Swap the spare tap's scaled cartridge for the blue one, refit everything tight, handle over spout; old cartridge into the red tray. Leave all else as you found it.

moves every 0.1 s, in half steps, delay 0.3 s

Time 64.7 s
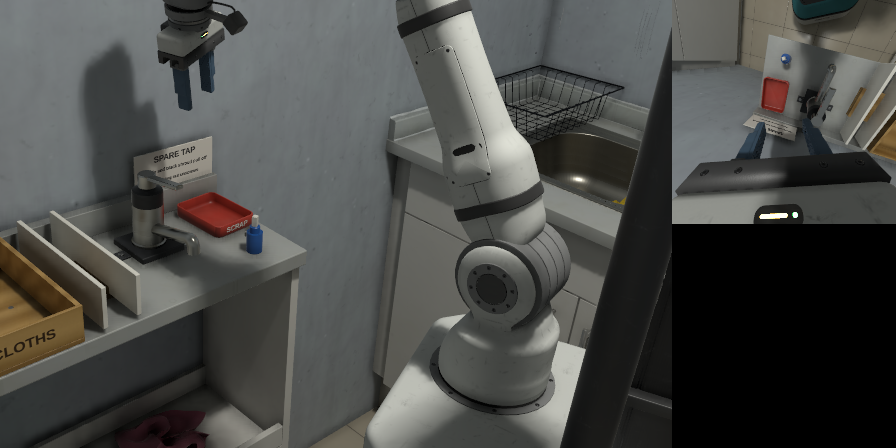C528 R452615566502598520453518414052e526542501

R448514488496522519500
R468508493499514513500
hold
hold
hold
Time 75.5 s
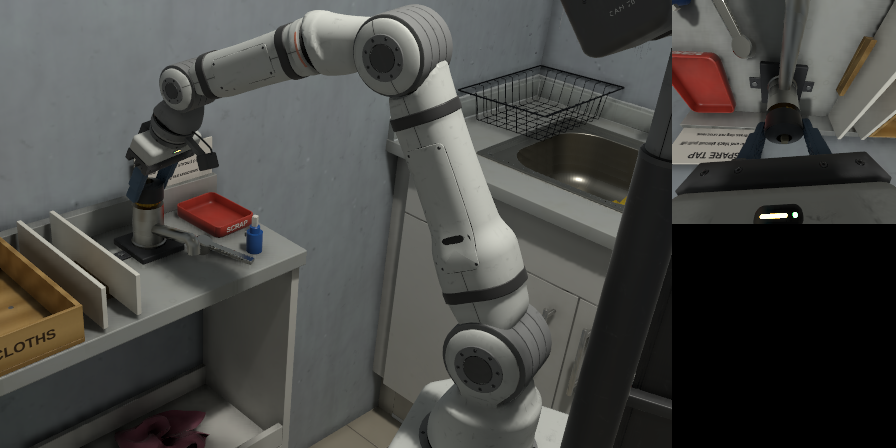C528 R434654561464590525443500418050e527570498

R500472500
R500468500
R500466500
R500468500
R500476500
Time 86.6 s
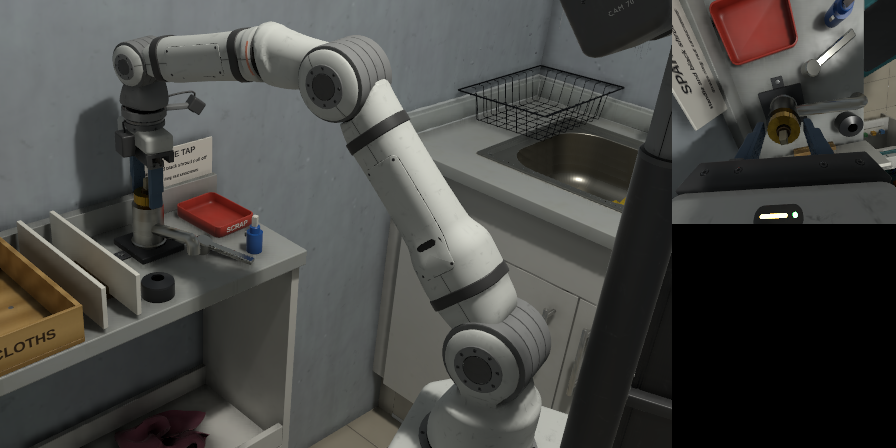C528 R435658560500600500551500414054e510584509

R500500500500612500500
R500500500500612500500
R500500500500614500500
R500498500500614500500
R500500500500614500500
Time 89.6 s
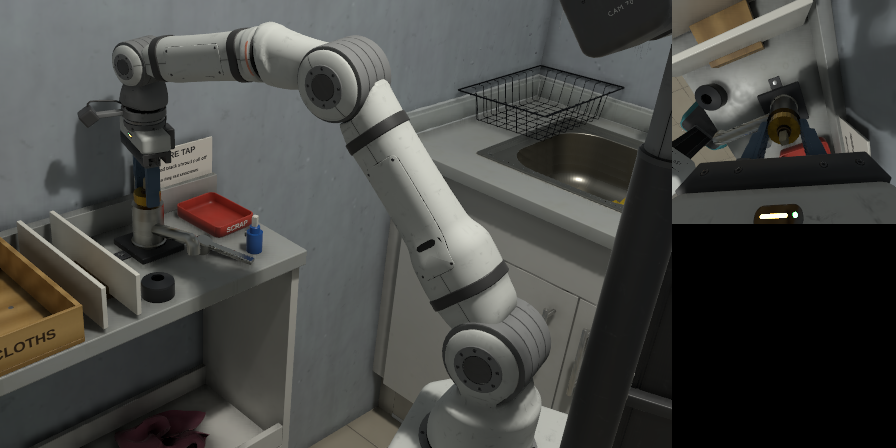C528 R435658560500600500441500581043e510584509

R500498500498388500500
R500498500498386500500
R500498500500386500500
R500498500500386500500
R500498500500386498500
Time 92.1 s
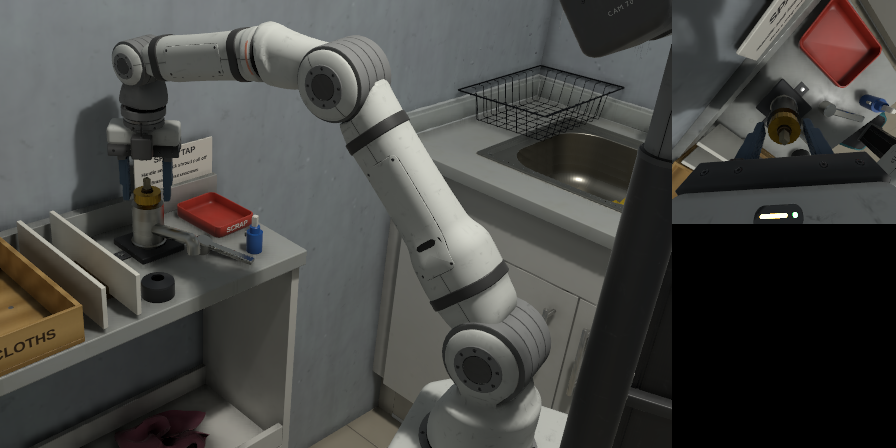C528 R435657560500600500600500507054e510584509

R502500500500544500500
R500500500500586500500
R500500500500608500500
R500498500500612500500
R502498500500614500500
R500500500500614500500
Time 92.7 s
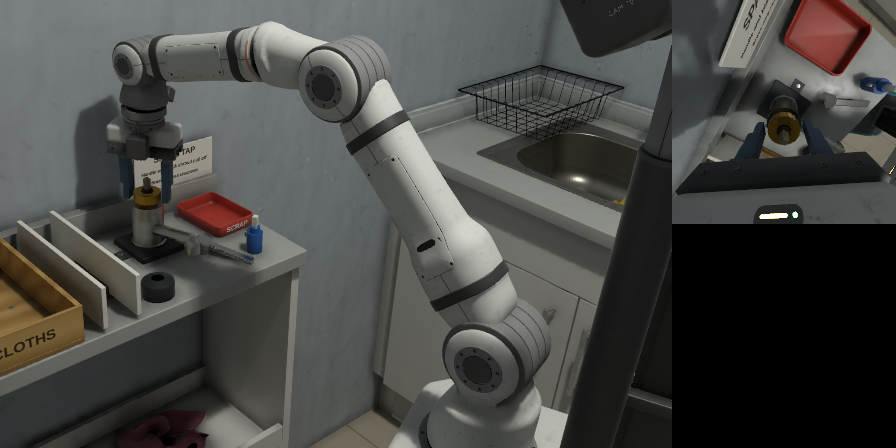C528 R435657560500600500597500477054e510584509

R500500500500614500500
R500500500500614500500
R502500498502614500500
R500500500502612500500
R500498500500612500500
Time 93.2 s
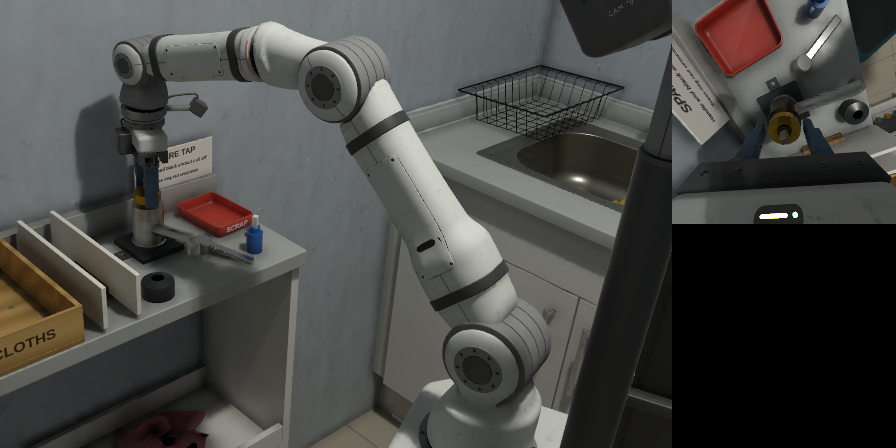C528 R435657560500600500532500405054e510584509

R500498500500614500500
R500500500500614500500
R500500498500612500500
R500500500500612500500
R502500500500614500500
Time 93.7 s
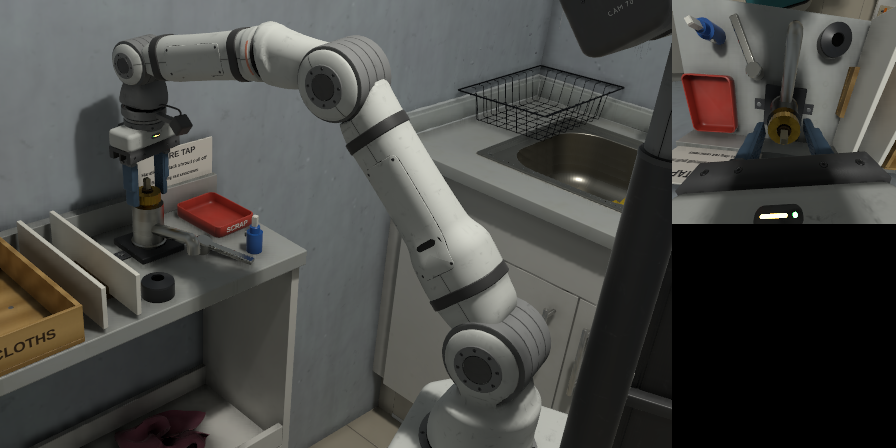C528 R435657560500600500437500423054e510584509

R500500500500614500500
R500500500500614500500
R500498500502612500500
R502500500502612500500
R502500500500614500500
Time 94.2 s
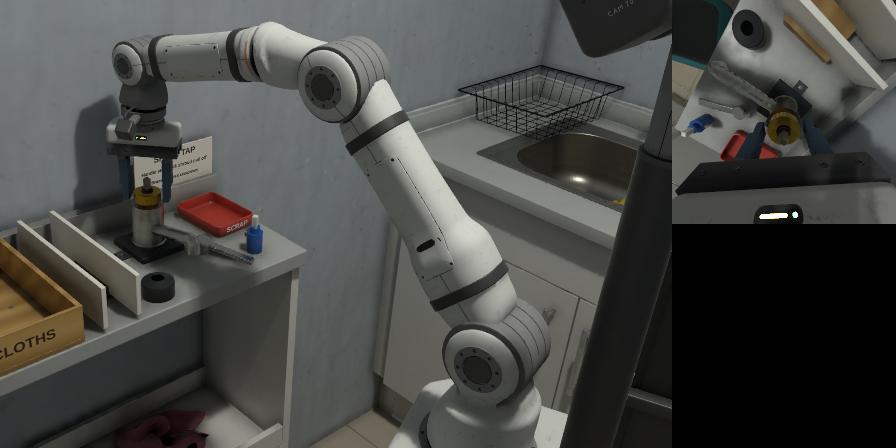C528 R435657560500600500401500512054e510584509

R500500500500614500500
R500498500502614500500
R500498500502606500500
R500500500500568500500
R500500500
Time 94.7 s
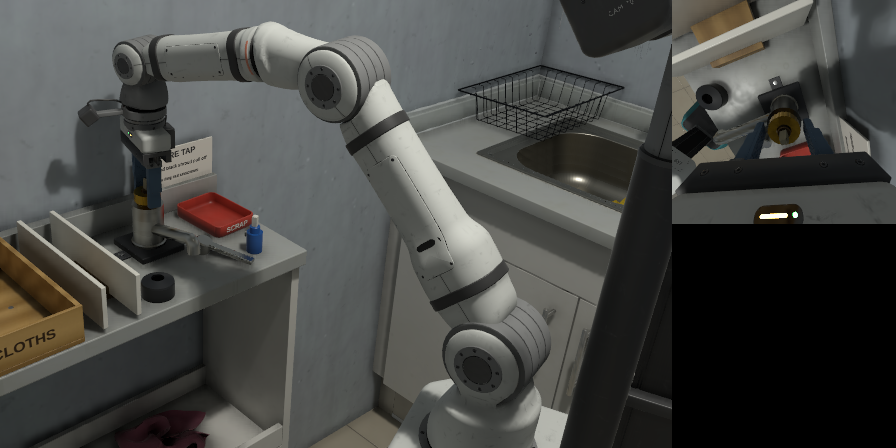C528 R435657560500600500458500591054e510584509

R500500500500504500500
R502498500500500500460
R500500500500500500460
R500500500500500500460
R500500500500500500460
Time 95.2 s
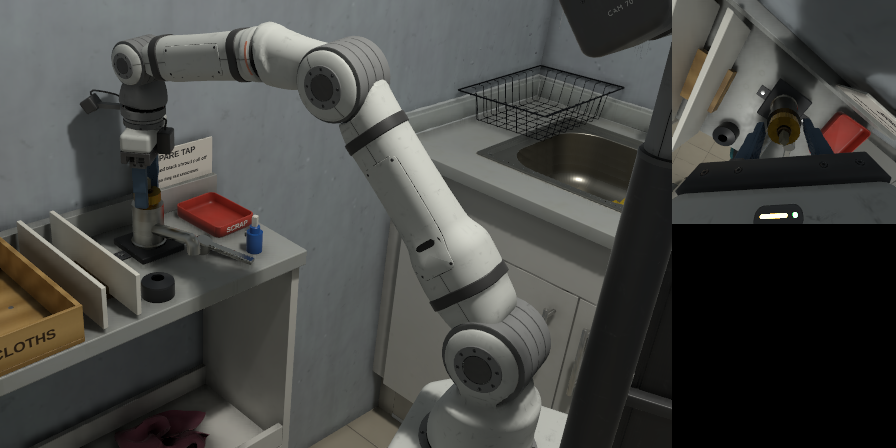C528 R435657560500600500507500600054e510584509

R500500500500500500490
R500500500500500500490
R500500500500492500490
R500500500500454500500
R500500500500414500500
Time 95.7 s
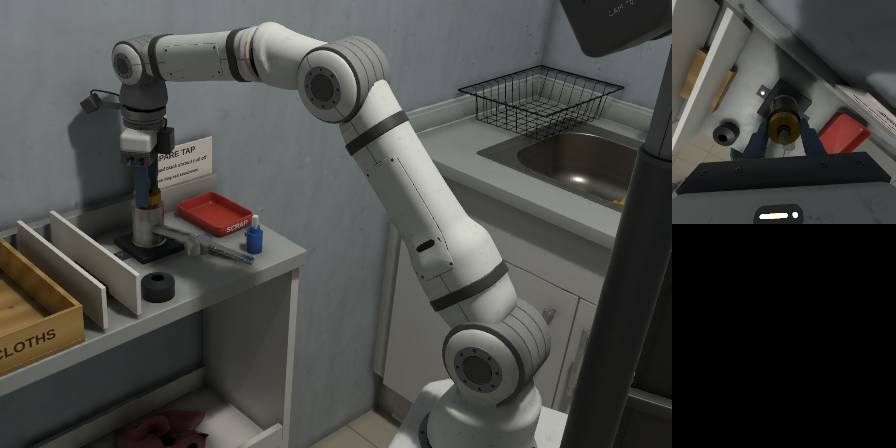C528 R435657560500600500507500600043e510584509

R500500500500392500500
R500500500500388500500
R500500500498386500500
R500500500498386500500
R500500500498386500500
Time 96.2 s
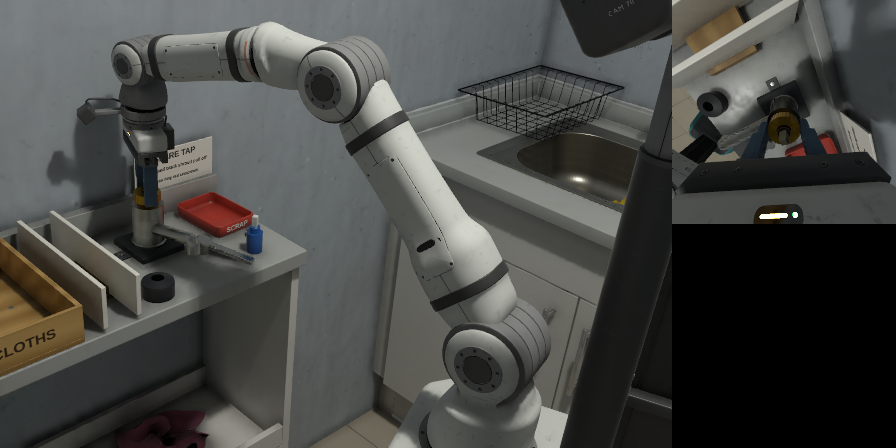C528 R435657560500600500449500586043e510584509

R500500500498386500500
R500500500498386500500
R500500500498388500500
R500500500498388498500
R500500500500386498500
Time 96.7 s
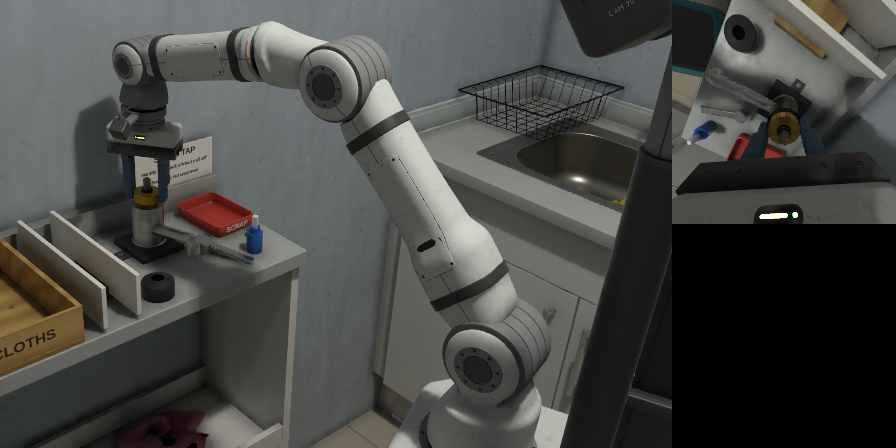C528 R435657560500600501401500512043e511584509

R500500500500386500500
R500500500500386500500
R500500500500386500500
R500500500500386500500
R500500500500388500500
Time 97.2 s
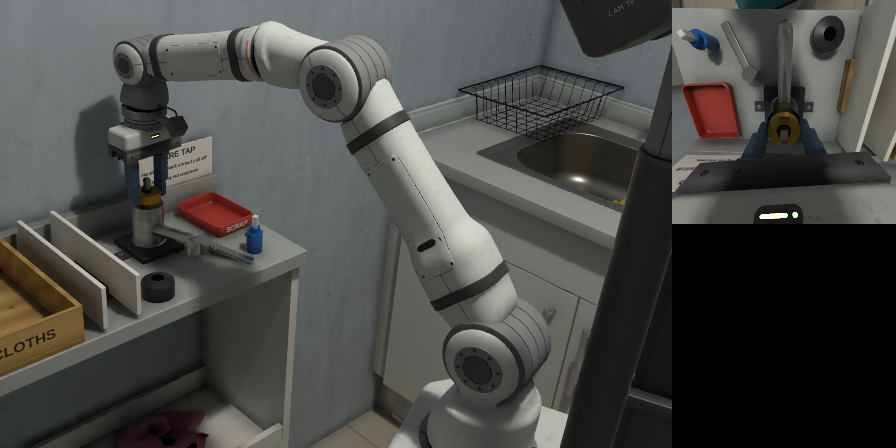C528 R435657560500600500445500417043e511584509

R500500500500388498500
R500500500500386498500
R500500500498386500500
R500500498498386500500
R500500498498386498500
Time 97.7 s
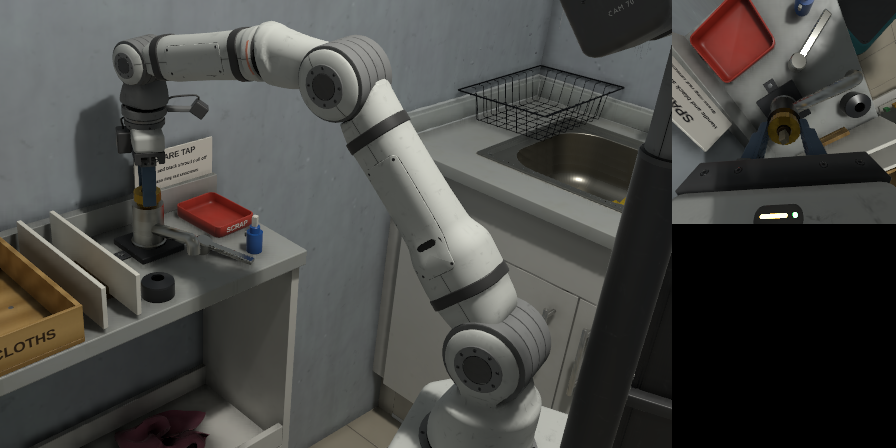C528 R435657560500600500541500409043e511584509

R500500498498386498500
R500500498498394498511
R500500498500432498500
hold
R500498500500496500500
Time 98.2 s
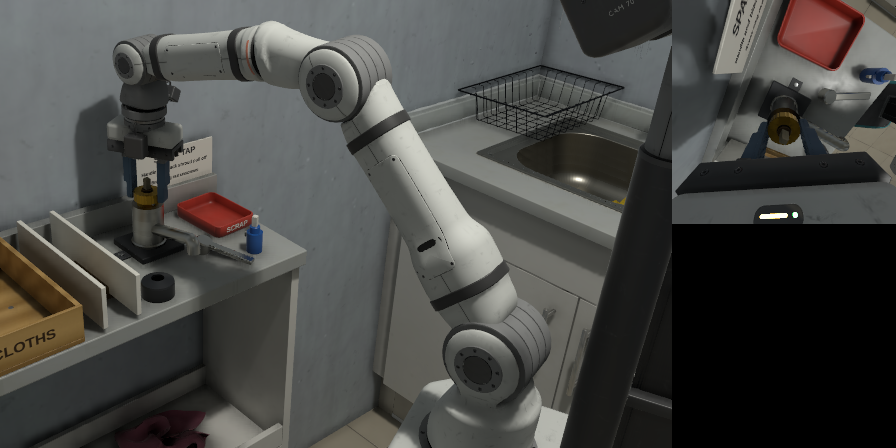C528 R435657560500600500599500486043e511584509

hold
hold
hold
R502500500500544500500
R502500500500590500500
R500500500500612500500
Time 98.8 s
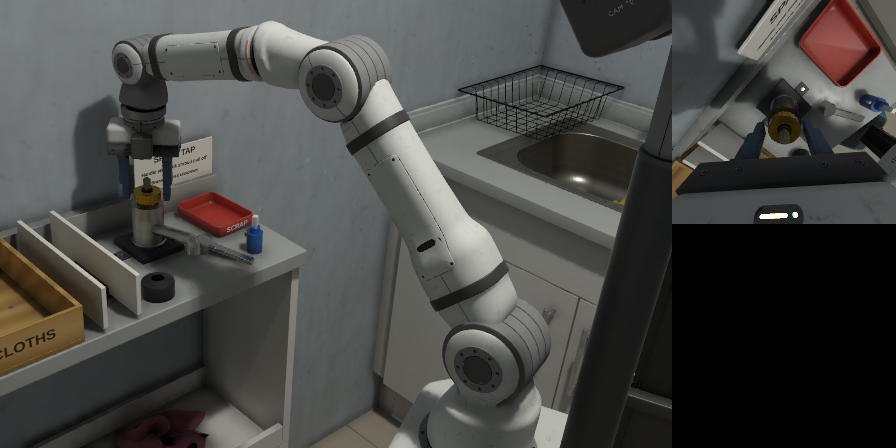C528 R435657560500600501600500507054e511584509

R500500500500612500500
R500500500500614500500
R500498500500614500500
R500498500500614500500
R500500500500612500500
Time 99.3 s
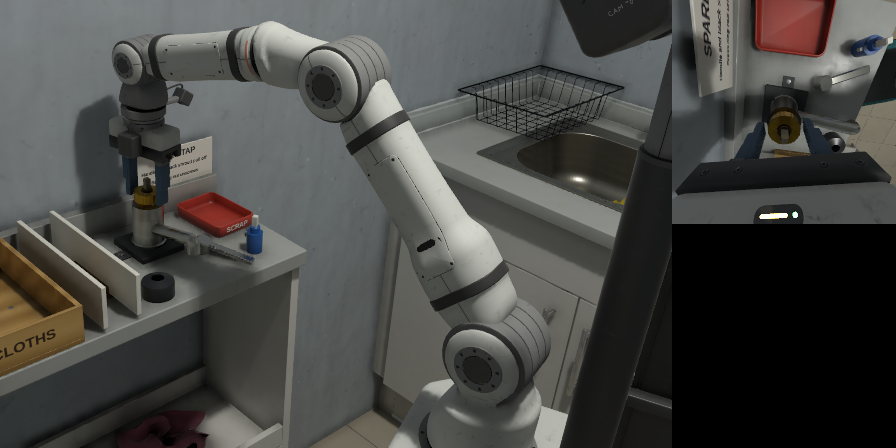C528 R435657560500600500581500441054e510584509

R502500500500612500500
R500500500500614500500
R500500500500614500500
R500500500500614500500
R502500500500614500500
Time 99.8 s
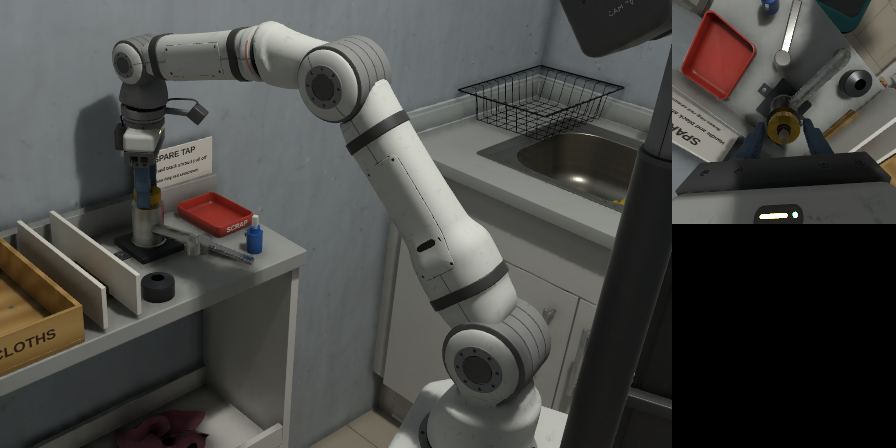C528 R435657560500600500493500400054e510584509

R502498500502612500500
R500498500502612500500
R500500500500614500500
R500500500500614500500
R500500500500612500500
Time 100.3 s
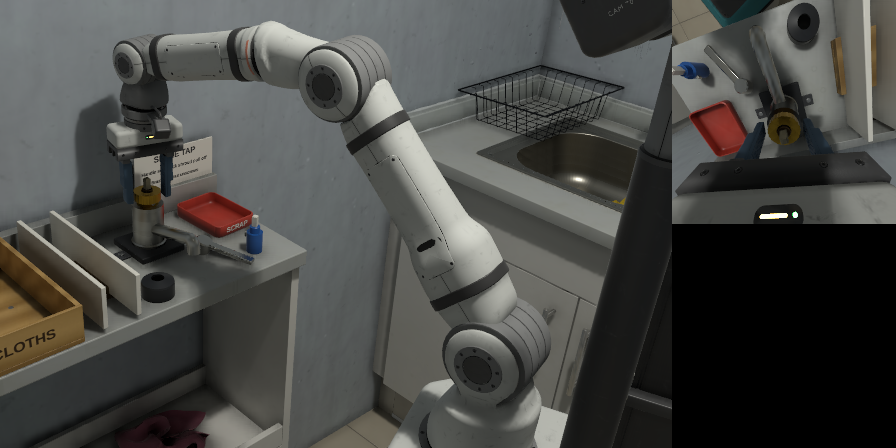C528 R435657560500600500411500453054e511584509

R500500498500612500500
R500500500500614500500
R500500500500614500500
R500498500502614500500
R502500500502614500500
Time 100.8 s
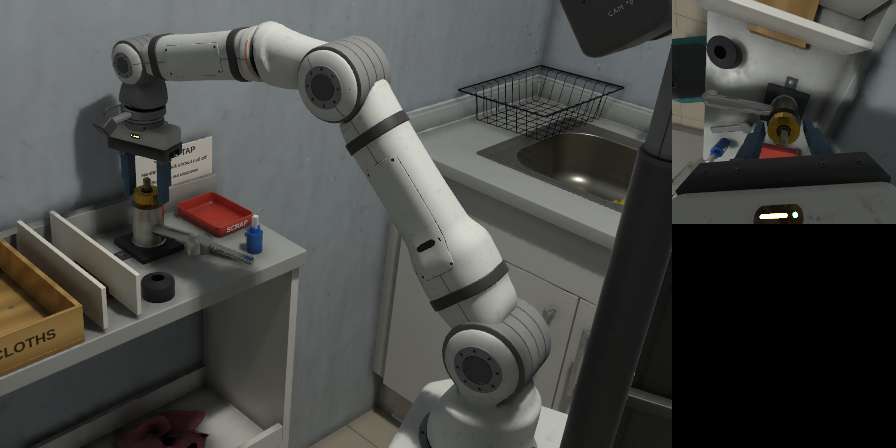C528 R435657560500600500413500550054e510584509

R500500500500606500500
R500500500500568500500
hold
hold
R500498500500500500460
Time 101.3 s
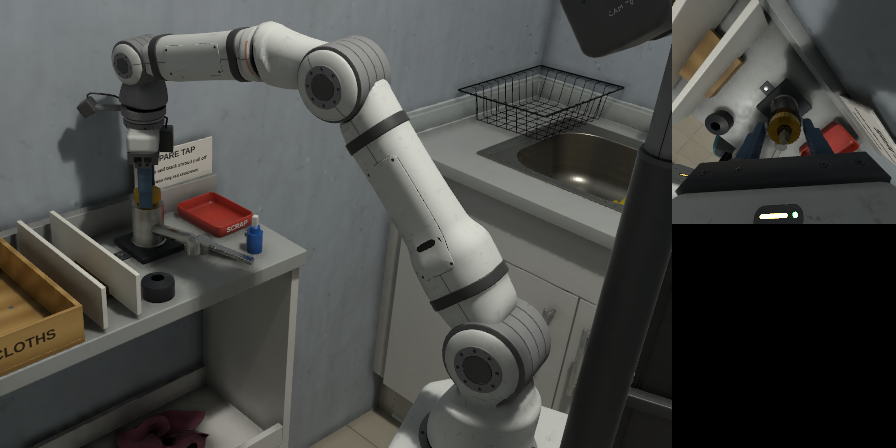C528 R435657560500600500495500600054e510584509

R500500500500500500460
R500500500500500500460
R502500500500500500460
R502498500500500500490
R502498500500500500490
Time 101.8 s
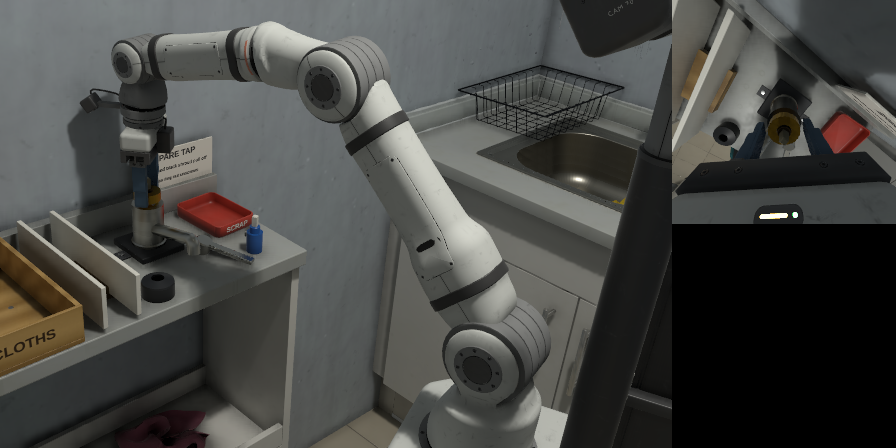C528 R435657560500600500507500600050e510584509

R502498500500492500490
R502498500500454500500
R502498500500414500500
R500498500500392500500
R500498500498388500500
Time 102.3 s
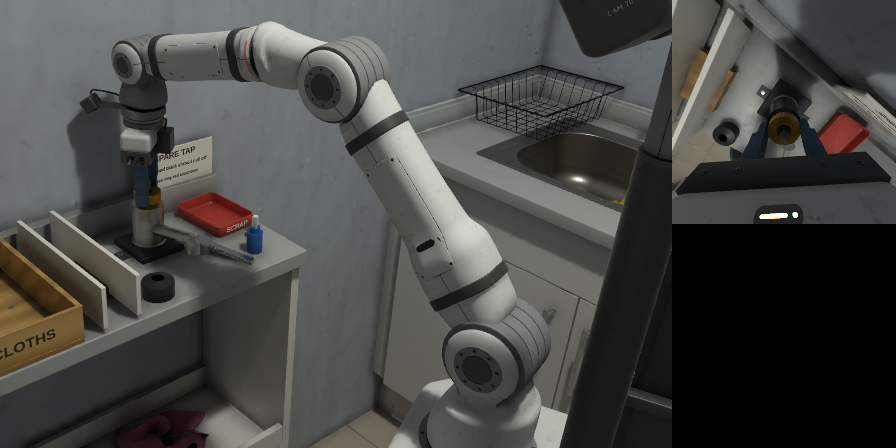C528 R435657560500600500505500600043e510584509

R500498500498386500500
R500496500498386500500
R500496500498386500500
R500496500498386500500
R500496500500386500500
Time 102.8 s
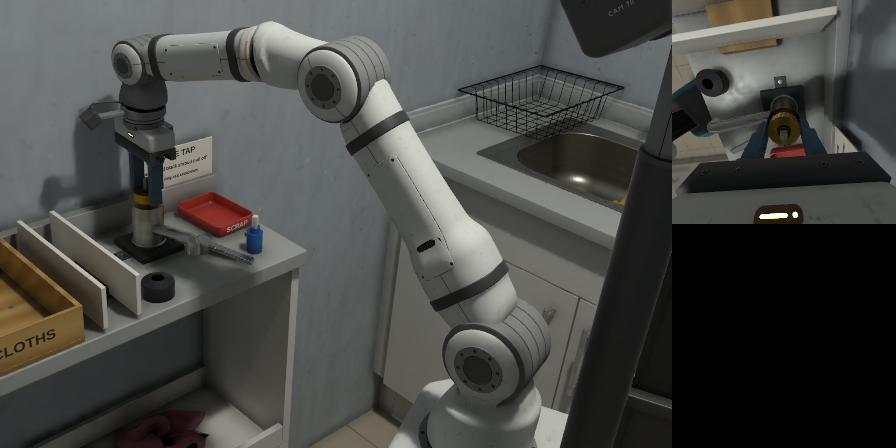C528 R435657560500600500426500567043e510584509

R500496500500388500500
R500496500500388500500
R500496500500386500500
R500496500500386500500
R498494500500386500500
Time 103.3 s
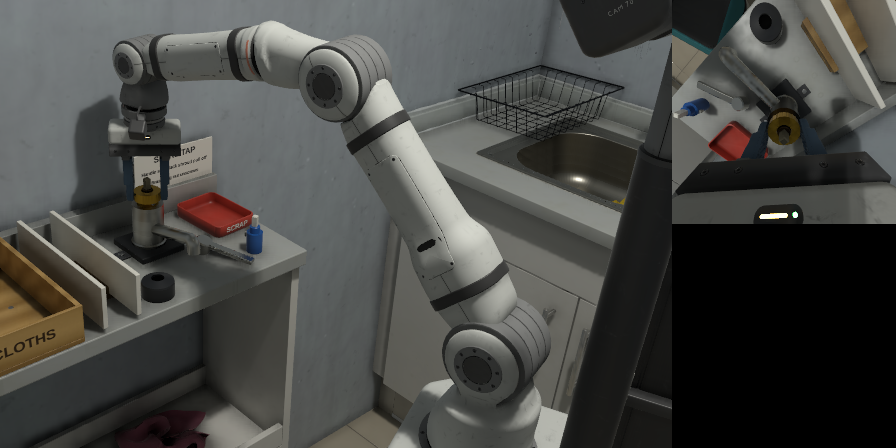C528 R435657560500600500404500473043e511584509

R498494500500386500500
R498494500500386500500
R498494500500388500500
R498494500500388500500
R498494500498386500500
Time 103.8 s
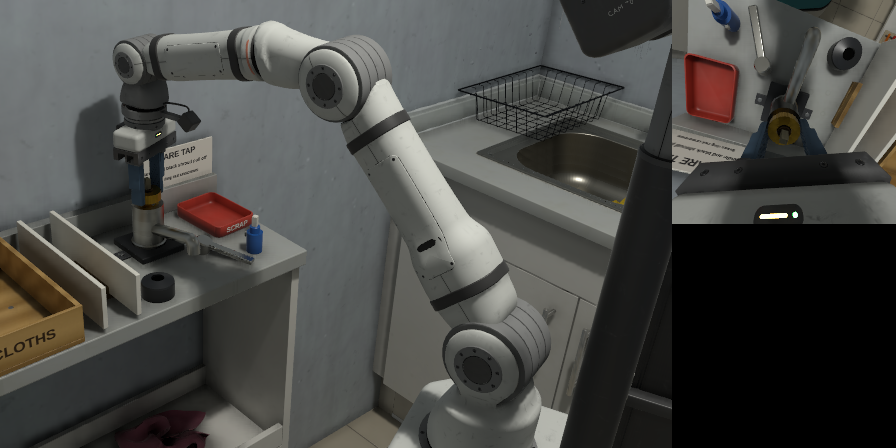C528 R435657560500600500472500404043e511584509

R498494498498386500500
R498494498498386500500
R500492498498386500500
R500492498498386500500
R500492498498394500500
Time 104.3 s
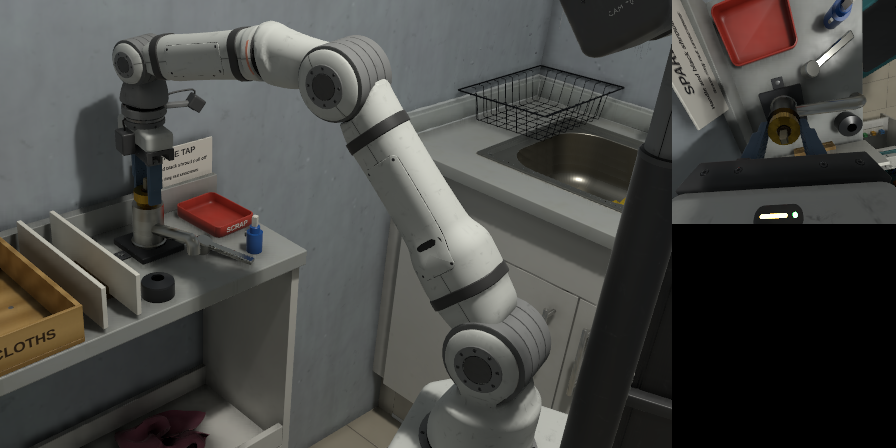C528 R435657560500600500566500425043e511584509

R500492498500432500500
R500502500500472500500
hold
R502500500
hold
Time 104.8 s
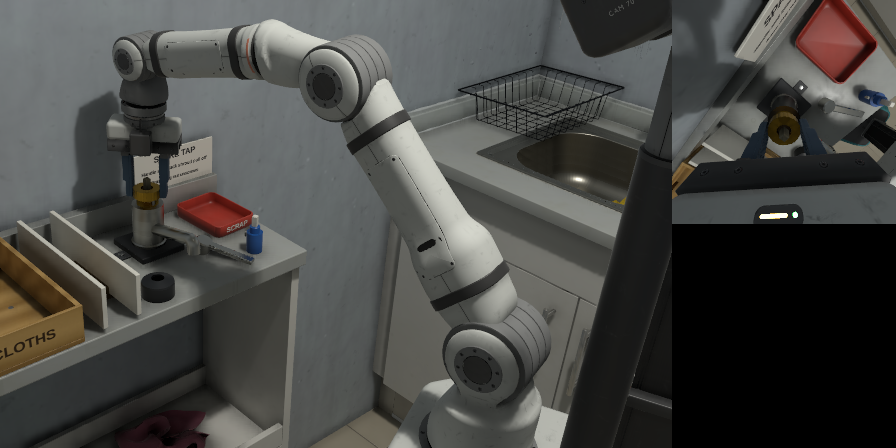C528 R435656560500600500600500505043e511584509

hold
hold
R500480500
R500460500
R500446500
R500450500
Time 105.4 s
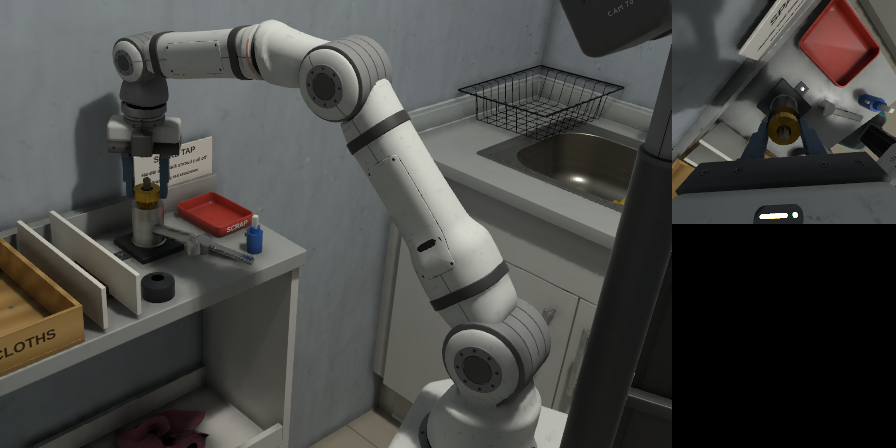C528 R435656560500600500600500507043e511584509

R500468500
R500488500
hold
hold
hold
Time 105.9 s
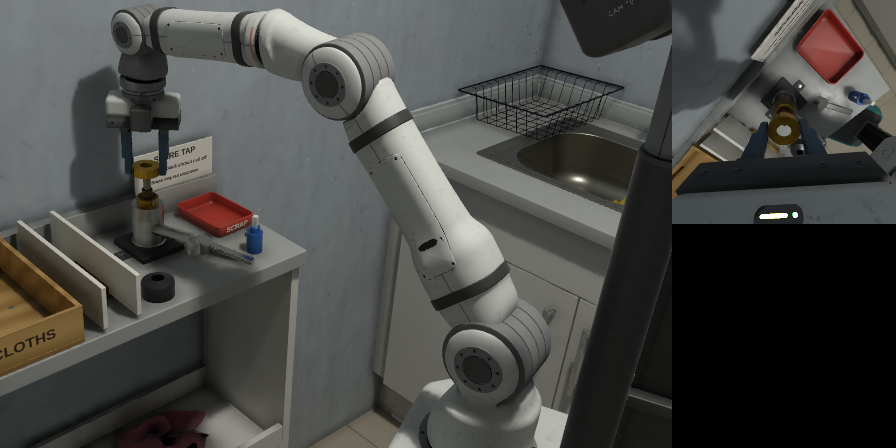C528 R435645560500600500600500507043e512583508

R496488489500514500500
R490478473500530500500
R485490456500546500500
R481514447500556500500
R480540443500562498500
R480554443500560500500
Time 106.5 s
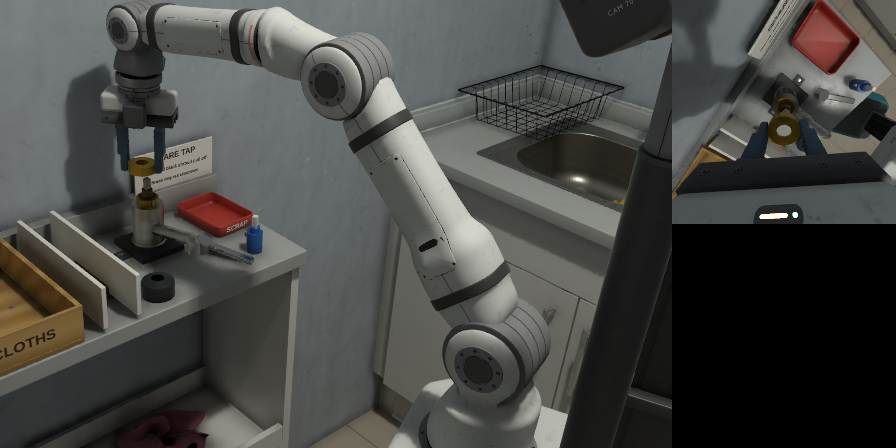C528 R433643557500600500600500493043e511583507

R481570451500554500500
R485580458500546500500
R489590468500536500500
R493590477500526500500
R497582486500516500500
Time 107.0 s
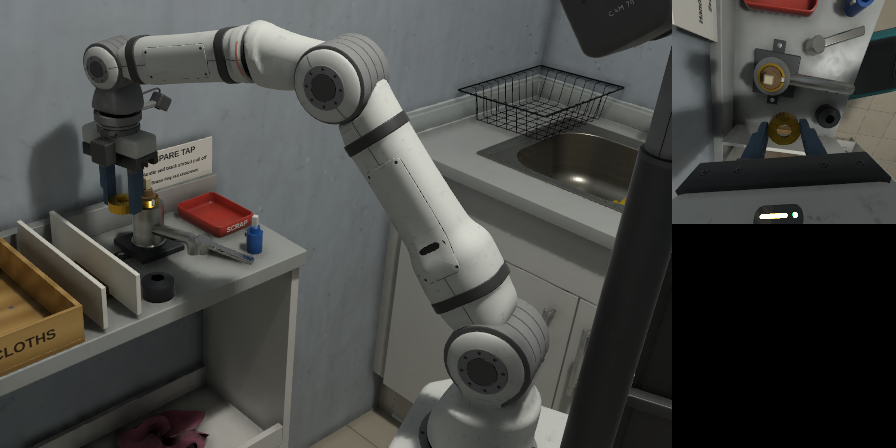C528 R428656543500600500584500445043e509582502

R498570492
R500552498
R500538500
hold
R502506500500500500511
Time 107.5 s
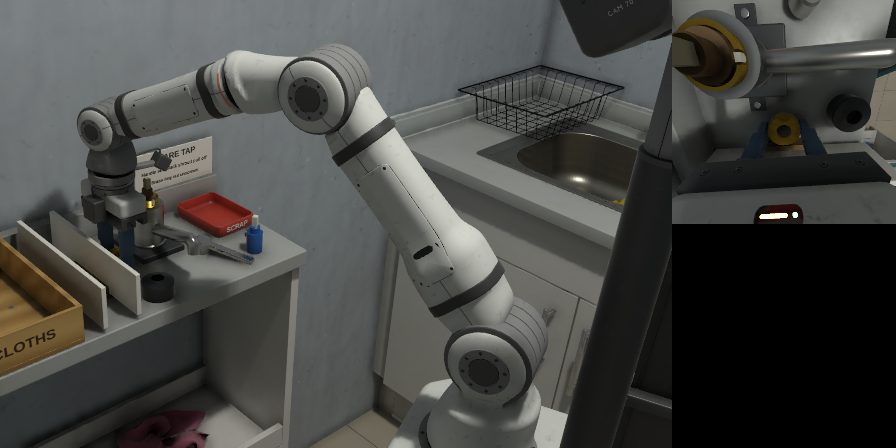C528 R426676539500600500573500432043e505585501

hold
hold
hold
hold
hold
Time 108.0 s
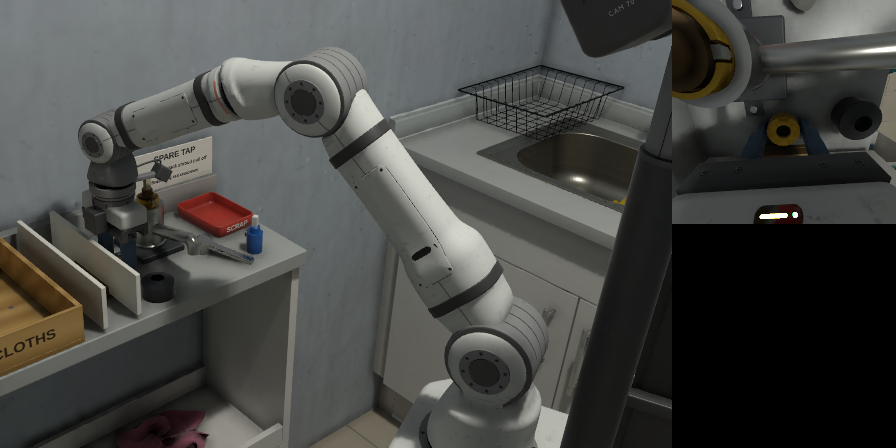C528 R427680539500600500573500432052e503586502

R499474504502508502500
R500446510503518504472
R506424519506536509500
R510420527509552512500
R511418530510562516500
R511418530508566519500
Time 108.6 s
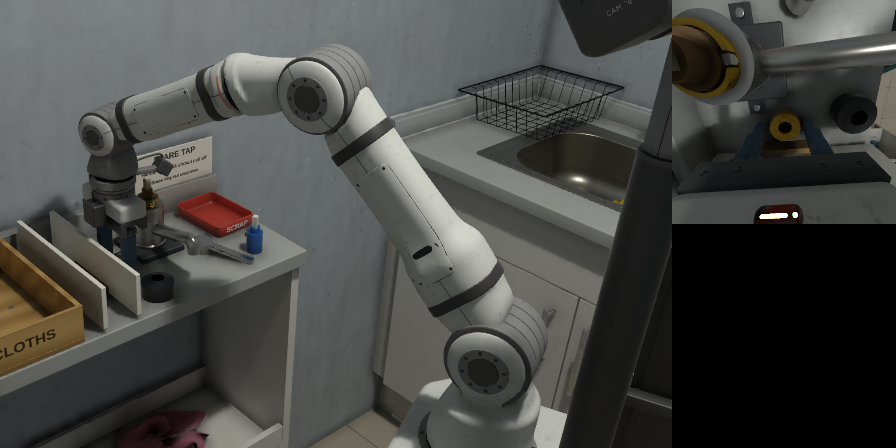C528 R426675540499600501569502428054e505585501

R511422532506568519500
R509428535505568522500
R509432535503568524500
R511436532501568526500
R511442534500568527500
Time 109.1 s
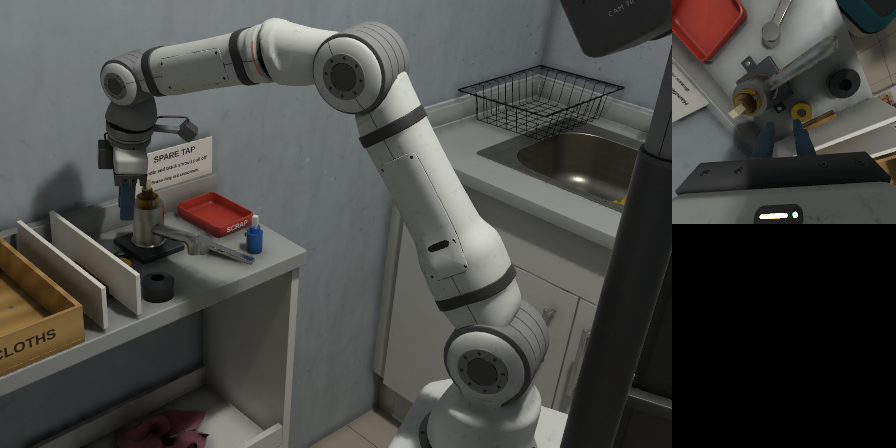C528 R429655547488599512521514403026e516576498

R511452534498568529500
R511474534496568531500
R511498532496564531500
R509536525497546523500
R505562513499524513500
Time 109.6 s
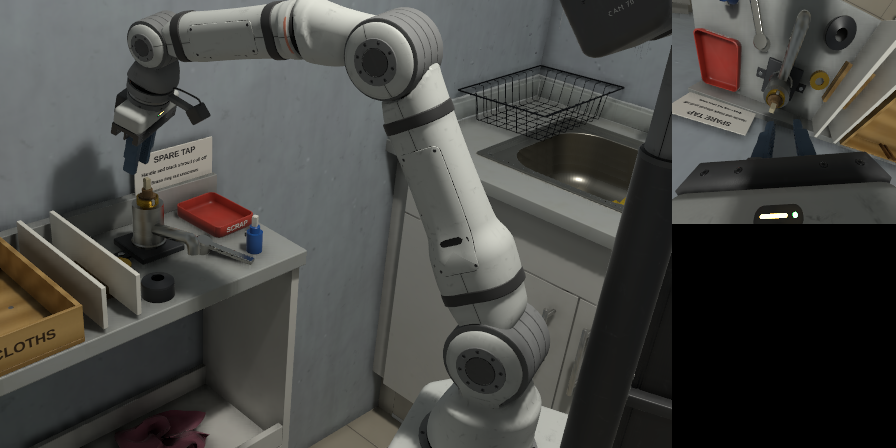C528 R432639556476594523459512410026e525570496

R501564504499510504500
R500548500
R502524498
hold
R500500500
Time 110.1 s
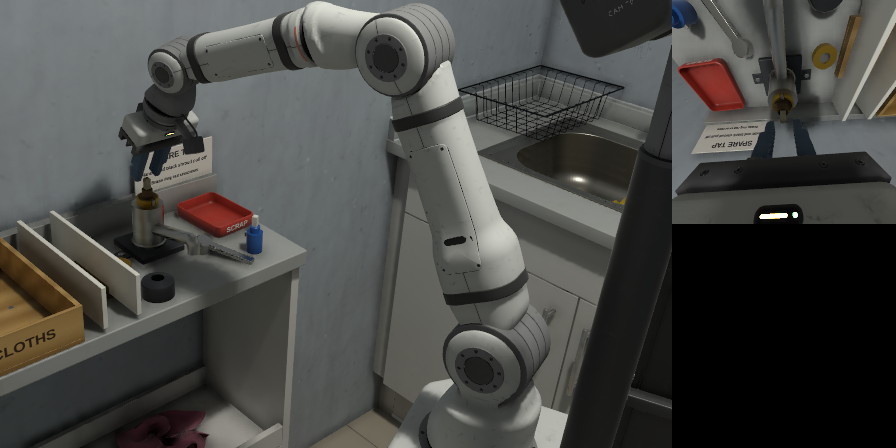C528 R434648561469590531429500429026e527570496

hold
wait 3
R500500502500498500474
hold
hold
R500498500
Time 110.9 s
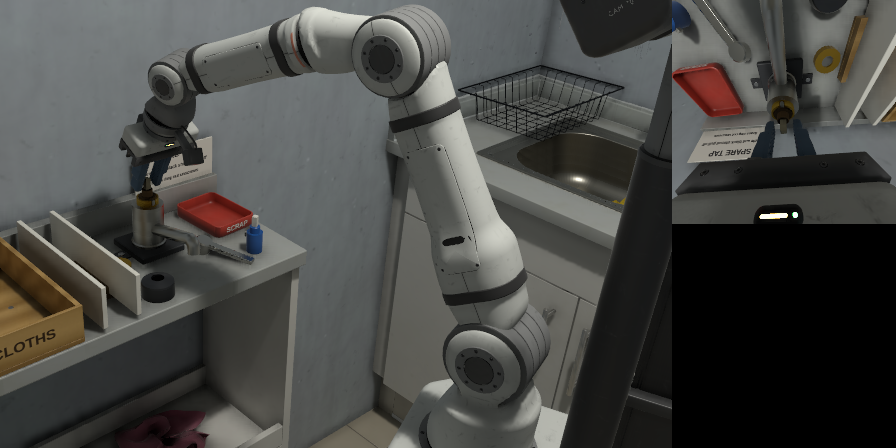C528 R434651561469590531429500429026e526570496

hold
hold
R500496500
R500486500
R500474500
R500460500
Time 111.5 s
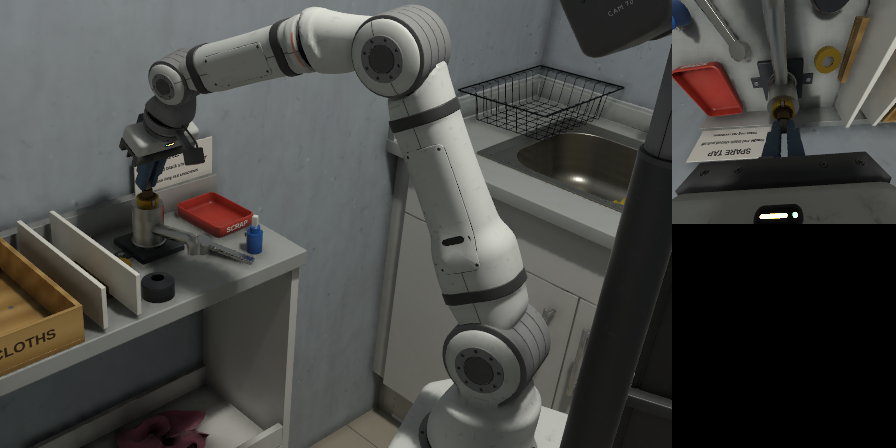C528 R434651561469590531430500429007e526570496

R502454500
R502454500
R502456500
R500458500
R504460501
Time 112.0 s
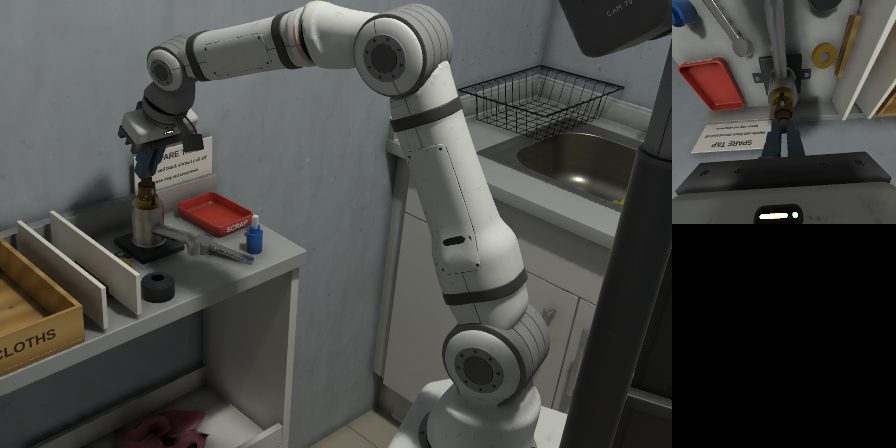C528 R434645562470590530430500429007e527570496

R512482510500502500500
R522500526
R541518549500504500500
R555534566500504500500
R563546575500506500500
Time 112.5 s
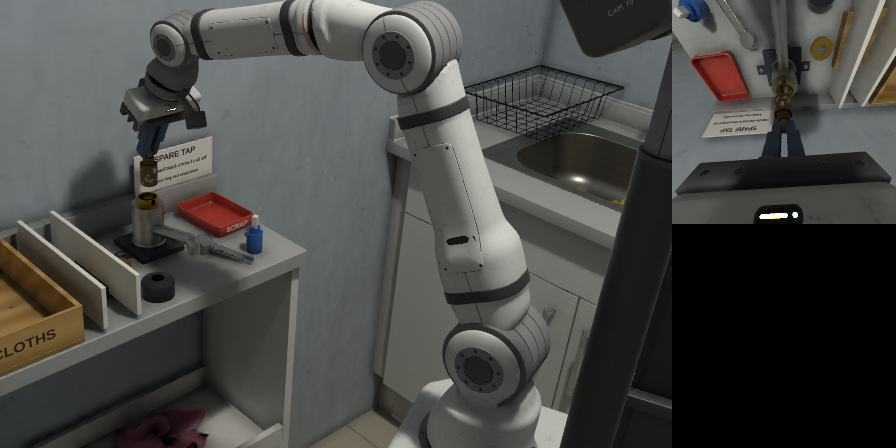C528 R435637563469590531429500429007e529568495

R563550575
R560552571500504500500
R556552564
R543546550
R530538535
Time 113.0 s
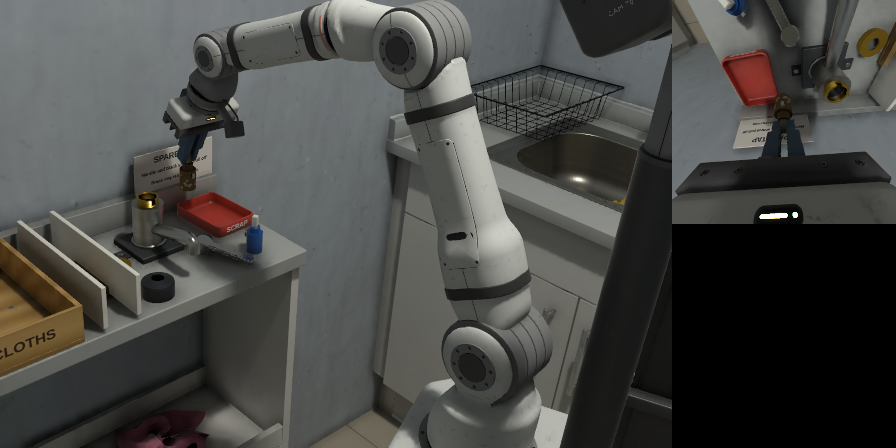C528 R449647580470590532427500432007e533569501

R516522519
hold
hold
R500500498
hold
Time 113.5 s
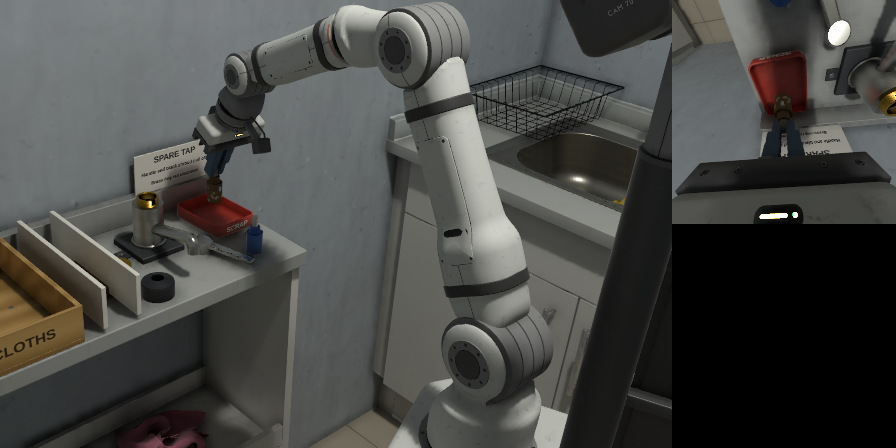C528 R458657590470590532426500432007e534571507

hold
hold
R500520500
R500540500500498498500
R500548500
R500538498
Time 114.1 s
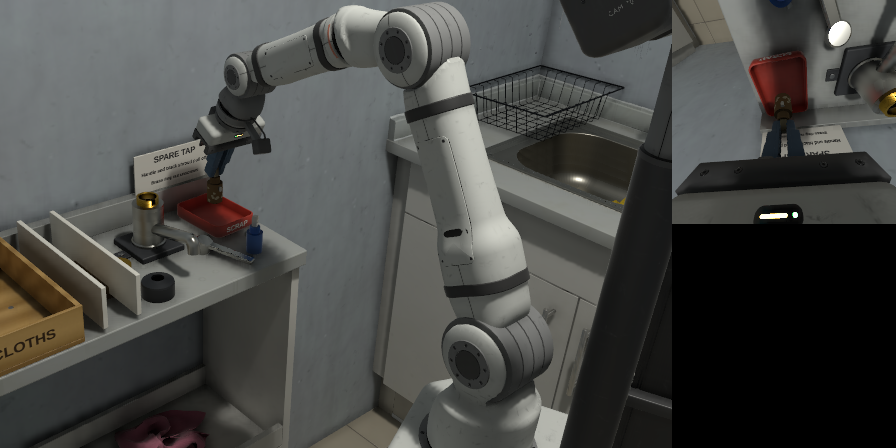C528 R458657590470590532426500432007e534571507

R500522498
R500506500500500500518
hold
hold
hold
